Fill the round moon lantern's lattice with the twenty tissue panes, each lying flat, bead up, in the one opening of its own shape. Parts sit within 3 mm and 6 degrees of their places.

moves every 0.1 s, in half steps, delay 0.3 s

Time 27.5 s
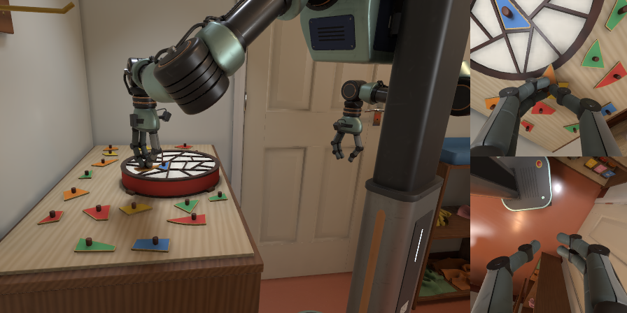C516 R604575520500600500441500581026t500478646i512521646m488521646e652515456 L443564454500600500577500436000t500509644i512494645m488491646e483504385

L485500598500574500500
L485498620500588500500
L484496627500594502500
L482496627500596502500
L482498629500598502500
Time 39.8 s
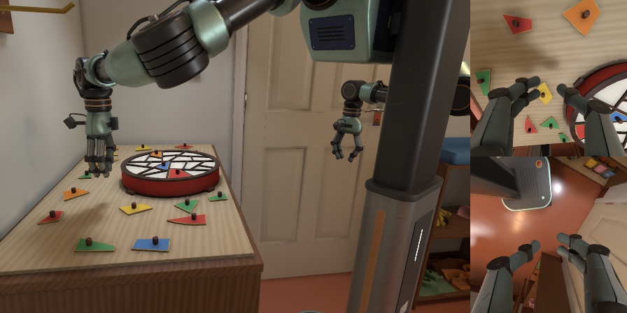C516 R604575520500600500441500581026t500478646i512521646m488521646e652515457 L414566435501600500481500598025t500522646i512479647m488479647e474494385

L439550457498434500500
L461538472498456502500
L482520486498478502500
L498504496498494502500
L502498500
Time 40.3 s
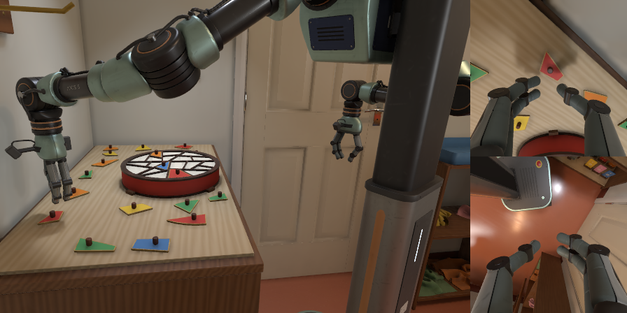C516 R604575520500600500441500581026t500478646i512521646m488521646e652515457 L395579422501600501425500566025t500522646i512479647m488479647e470500401

hold
hold
hold
L502510502t500495500i500505500m500505500
L502522502
L504532504t500495500i500505500m500505500
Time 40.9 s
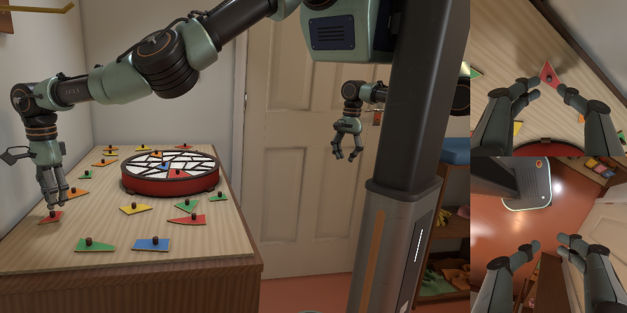C516 R604575520500600500441500581026t500478646i512521646m488521646e652515457 L395579422500600500424500565025t500522646i512479647m488479647e469500402

L502530502t500495500i500506500m500505500
L502520500t500495500i500506500m500505500
L502510500t500495500i500506500m500505500
Lt500497499i500503499m500502499
Lt500494497i500504498m500504498
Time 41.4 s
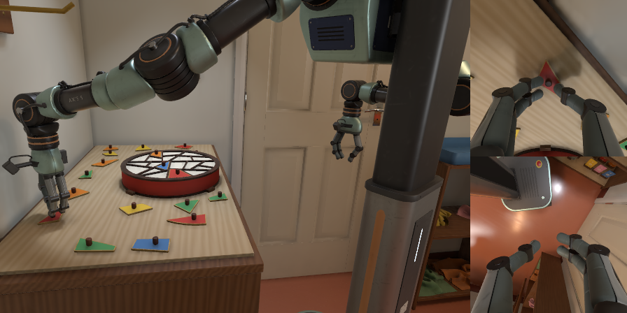C516 R604575520500600500441500581026t500478646i512521646m488521646e652515457 L395586423501600500425500566012t500515646i512486647m488486647e469502407

Lt500494497i500505498m500504498
hold
Li500506498
L502496500
L502486500
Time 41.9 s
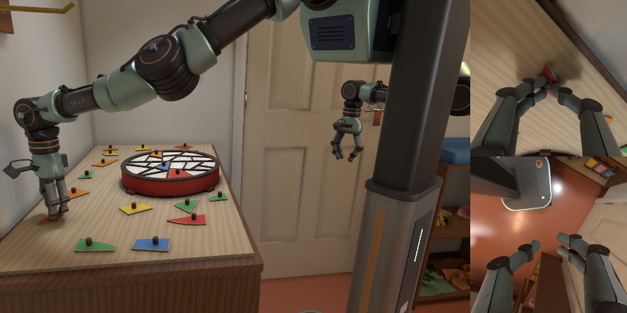C516 R604575520500600500441500581026t500478646i512521646m488521646e652515457 L395586423500600500425500566004t500511644i512488647m488491645e469502408

L504472502500504500500
L510448513500520500500
L519428528500540500500
L533422547500566500500
L543428562500588500500
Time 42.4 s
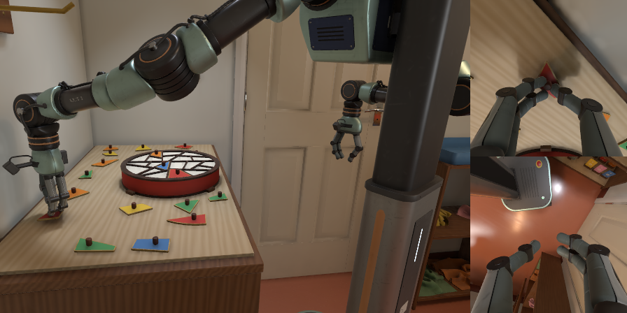C516 R604575520500600500441500581026t500478646i512521646m488521646e652515457 L396581424500600500428500570003t500511644i512489647m488492645e470501404

L548448571500600500500
L549468577500608500500
L551488577500608498500
L549496579502610498500
L549498575502608498500
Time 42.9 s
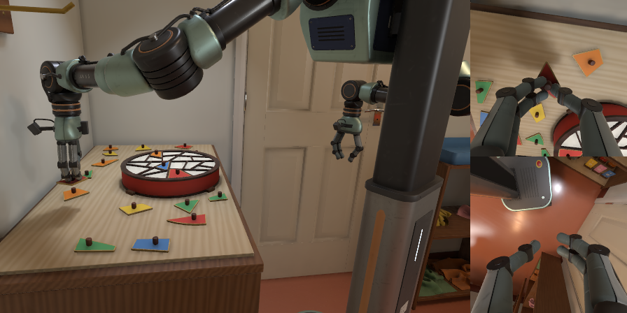C516 R604575520500600500441500581026t500478646i512521646m488521646e652515457 L407566441499600499506501600003t500511644i512489647m488492645e472500396

L549498575500608500500
L551498577500608500500
L551496577500608500500
L551496577502610500500
L549498577502610500500
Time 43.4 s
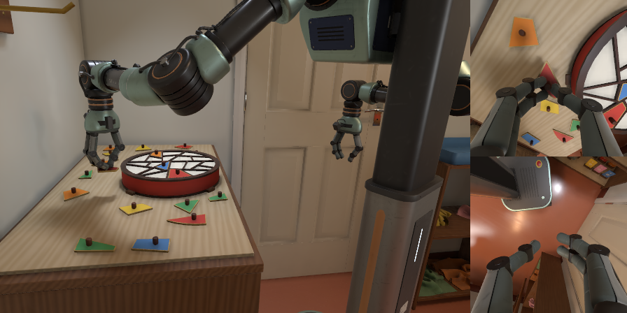C516 R604575520500600500441500581026t500478646i512521646m488521646e652515456 L418567458500600500579500561003t500511644i512489647m488492645e477510405

L549498575500608500500
L551498575500608500500
L548498573500606500500
L548498571500602500500
L538496556500584500500
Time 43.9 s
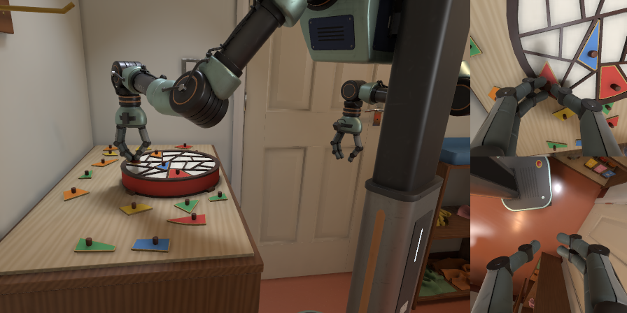C516 R604575520500600500441500581026t500478646i512521646m488521646e652515456 L430566478500600500596500471003t500511644i512489647m488492645e484519420

L527498539500560500500
L514498521500534500500
L509498507500514500500
hold
hold
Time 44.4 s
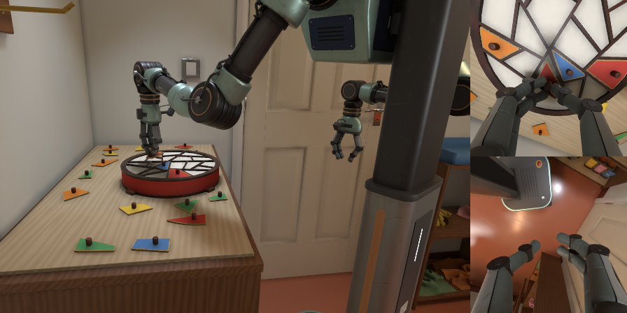C516 R604575520500600500441500581026t500478646i512521646m488521646e652515456 L439566491500600500558500418003t500511644i512489647m488492645e491523433

hold
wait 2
L502510500500502500500
L502520498500504500500
L502528498500504500500
L502526500t500497499i500507497
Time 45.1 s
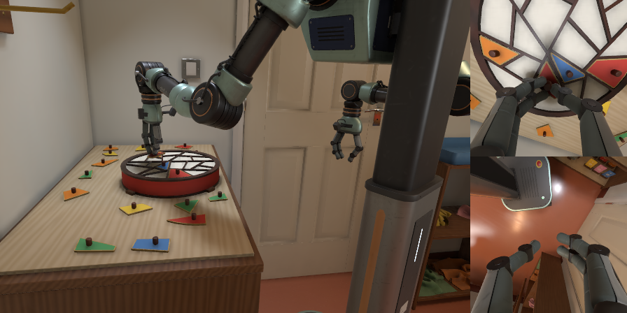C516 R604575520500600500441500581026t500478646i512521646m488521646e652515456 L439567491500600500557500418003t500511644i512489647m488492645e491523433

L502522500
L502514500
L502506498
hold
hold
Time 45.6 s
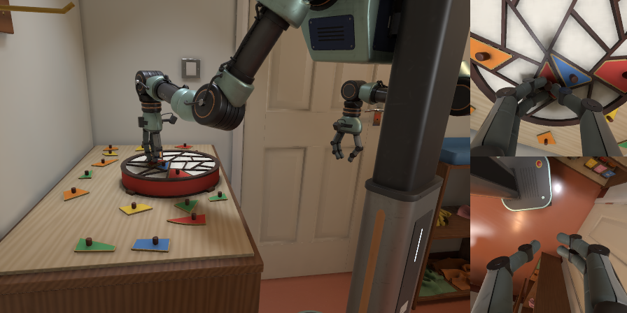C516 R604575520500600500441500581026t500478646i512521646m488521646e652515457 L438574491500600500555500417003t500511645i512489646m488492645e492523433

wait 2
L502496500t500497499i500505498
Lt500499500i500502500
L502494500t500501500i500499500m500499500
L502492500t500502500i500498500m500498500
L502484500t500503499i500497499m500496500
L502474498500502500500t500504500i500496500m500495501
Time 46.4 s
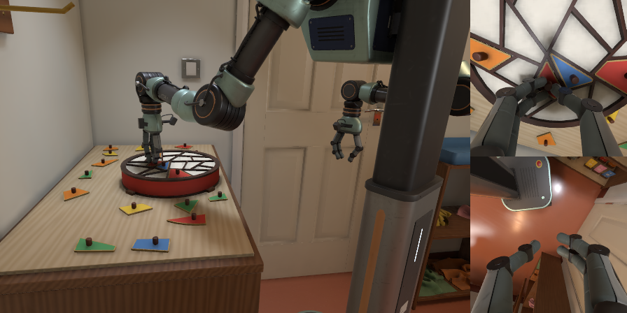C516 R604575520500600500441500581026t500478646i512521646m488521646e652515456 L439574491500600500556500417004t500512645i512488647m488492645e492523433

L502462498500504500500t500507500i500493500m500491501
L502458498500506500500t500507500m500491501
L502466500500506500500t500505500m500493501
L502482500500506500500i500498500
Lt500501501
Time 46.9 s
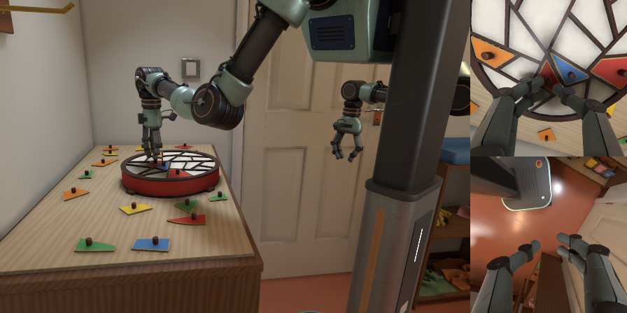C516 R604575520500600500441500581026t500478646i512521646m488521646e652515456 L438567491500600500553500416019t500519645i512482646m488484646e491523433

hold
hold
Lm500499500
hold
L504498498
hold
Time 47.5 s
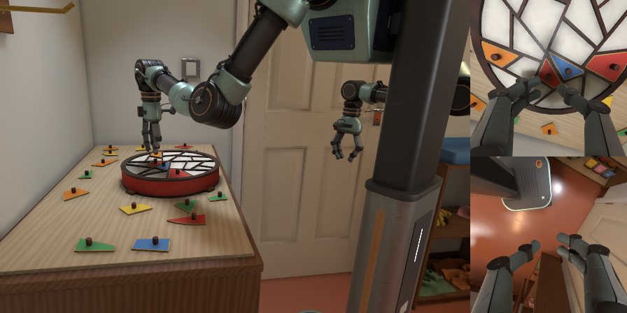C516 R604575520500600500441500581026t500478646i512521646m488521646e652515456 L439565491500600500551500414025t500522646i512480646m488480646e490522433

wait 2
L502498498 B503498500
B511493500
B524486500
B537479500
B547473500
B553469501
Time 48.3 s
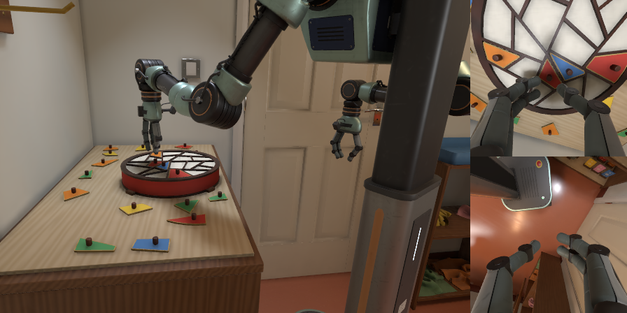C516 R604575523500600501441499581026t500478646i512521646m488521646e651515461 L438564494500600501551501414025t500522646i512480646m488480646e490522437

B556467501
B555467501
B550470500
B542475500
B532482500
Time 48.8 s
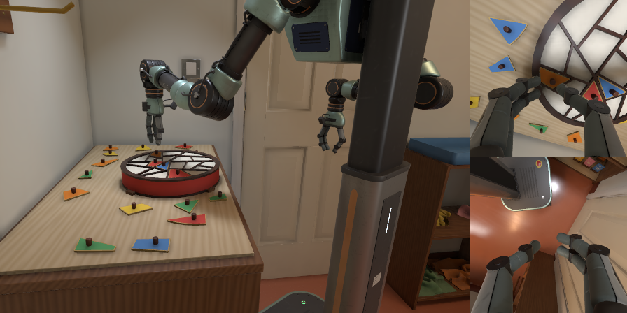C516 R598576556500600500441500581026t500478646i512521646m488521646e646515492 L433565526500600500551500414025t500522646i512480646m488480646e485522467

L501496492 B520488500
hold
hold
hold
hold
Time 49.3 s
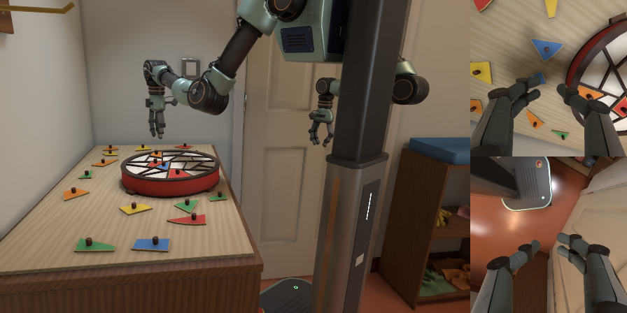C516 R596576573500600500441500581026t500478646i512521646m488521646e644514508 L431565543500600499551499414025t500522646i512480646m488480646e483522484

hold
hold
hold
hold
hold
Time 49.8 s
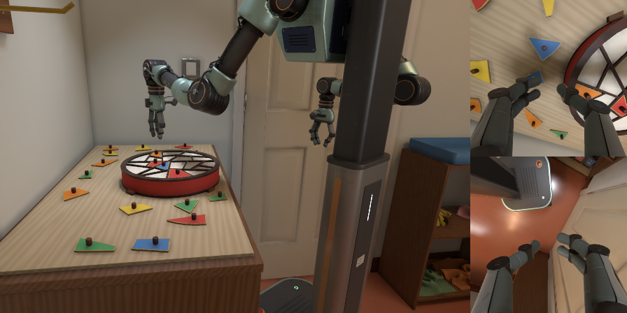C516 R596575572500600500441500581026t500478646i512521646m488521646e644515508 L431565542500600500551500414025t500522646i512480646m488480646e483522484

hold
L513498505500502500500
L524498517500504500500
L548498533500508500500
L567498543500512500500
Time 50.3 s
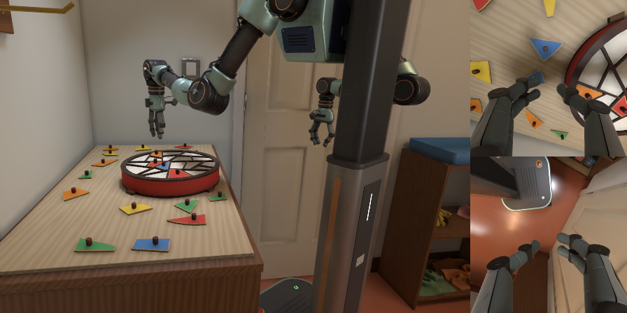C516 R596575571500600500441500581026t500478646i512521646m488521646e644515508 L431565542500600500551500414025t500522646i512480646m488480646e483523484

L586506551500516500500
L591516554500516500500
L591538558500516500500
L585556555500514500500
L569558543500512500500
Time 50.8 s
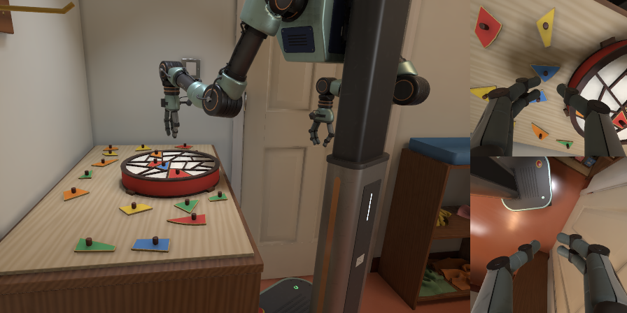C516 R596575572500600500441500581026t500478646i512521646m488521646e644515508 L448566553500600500542500409025t500522646i512480646m488480646e497527493

L550546531500510500500
L528528515
L511510505
L502500500
hold
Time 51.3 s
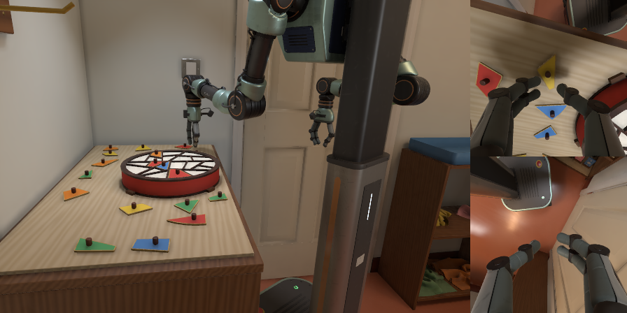C516 R596575572500600500441500581026t500478646i512521646m488521646e644515508 L464579563500600499533499405025t500522646i512480646m488480646e512529501

hold
L502510498t500494500i500505500m500504500
L502524498
L502534498t500494500m500504500
L502532500t500494500i500505500m500504500
L502522498t500495500i500505500m500504500
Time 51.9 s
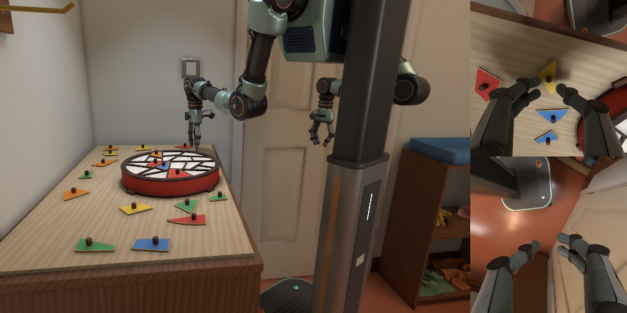C516 R596575572500600500441500581026t500478646i512521646m488521646e644515508 L464581563500600499533499406018t500518646i512483646m488482646e513529501

L502510498m500504500
Li500504500m500504500
Li500501500m500499500
Lt500495498i500503499m500501499
L500500500m500501499
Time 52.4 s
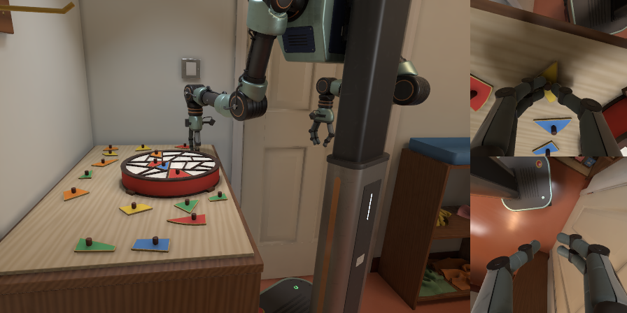C516 R596575572500600500441500581026t500478646i512521646m488521646e644515508 L464586563500600499533499406007t500512646i512488647m488488646e513529501

Lt500496499i500502499m500501500
L500498498i500503499m500501500
L502488498t500497499
L501474494500498500500
L496450478502490500500
L489430457500480500500
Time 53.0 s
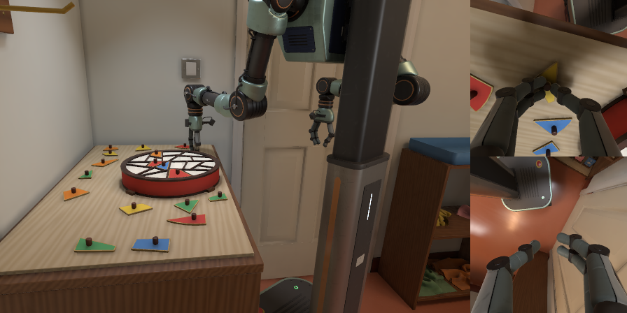C516 R596575572500600500441500581026t500478646i512521646m488521646e644515508 L464586563500600499533499406005t500510646i512488647m488488646e513529501

L480422428500466500500
L471430407500454500500
L468452393500446500500i500505498m500501500
L465470387500442500500t500496498
L465488385500442500500i500506498m500502500
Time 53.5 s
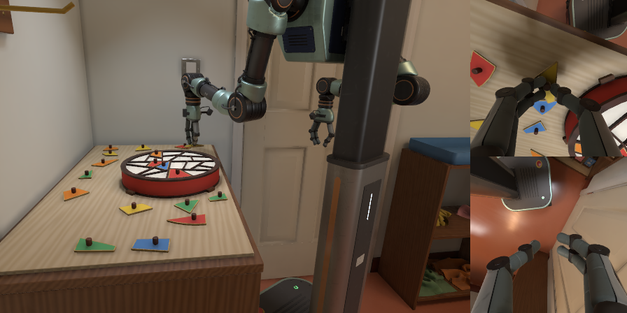C516 R596575572500600500441500581026t500478646i512521646m488521646e644515508 L461572553500600500549500413005t500510645i512488647m488488646e508531490

L465496385500442500500t500498499i500504499m500499500
L468500391500444500500m500499500
L470498397500446498500
L477498416500456498500
L483498441500470500500
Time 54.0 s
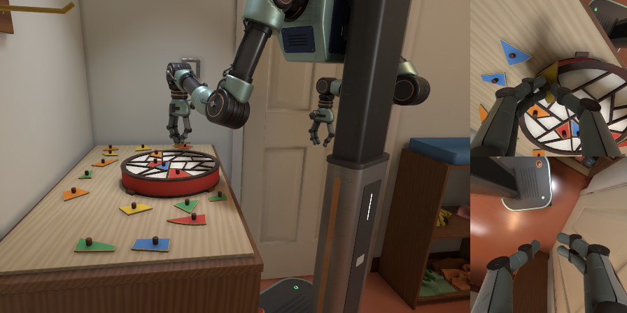C516 R596575571500600500441500581026t500478646i512521646m488521646e644515508 L451567522499600500587501451004t500510645i512488647m488489646e492524455

L492498469500482500500
L499496488
hold
hold
hold
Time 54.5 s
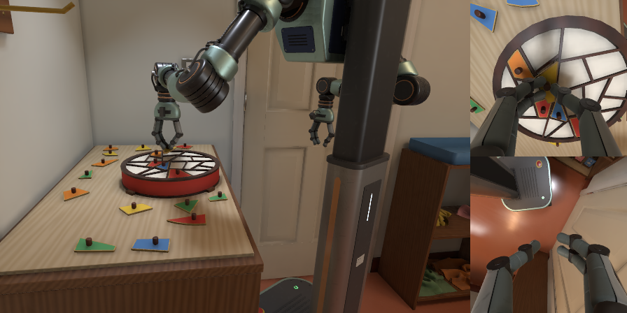C516 R596575571500600500441500581026t500478646i512521646m488521646e644515508 L447567508500600500597500474005t500510645i512488647m488489646e482510437

hold
hold
hold
L500500502
hold
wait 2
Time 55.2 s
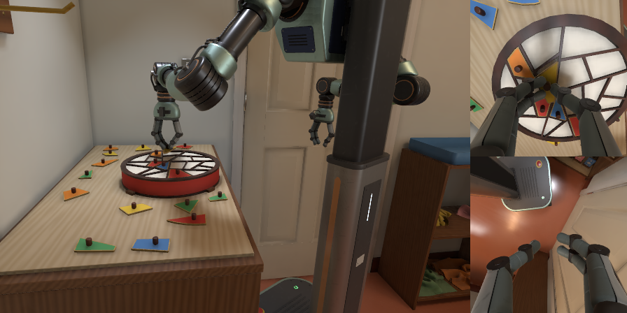C516 R596575571500600500441500581026t500478646i512521646m488521646e644515508 L446567508500600500596500474005t500510645i512488647m488489646e482511437

L504508502500502500500
L504518504500506500500
L504526504
L502526502
L502522500500502500500
L502514500
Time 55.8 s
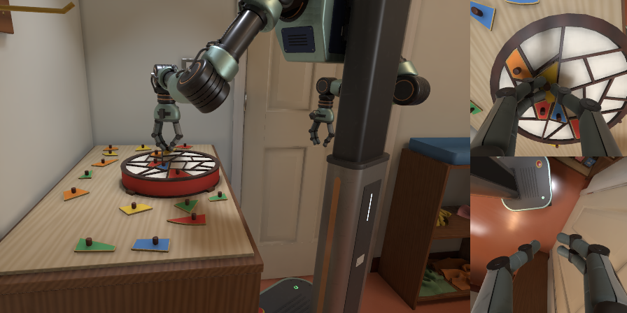C516 R596575571500600500441500581026t500478646i512521646m488521646e644515508 L447570509500600500596500471005t500510645i512488647m488489646e484513439

L502506500
hold
hold
Lt500499500i500503499
L502496500i500501500
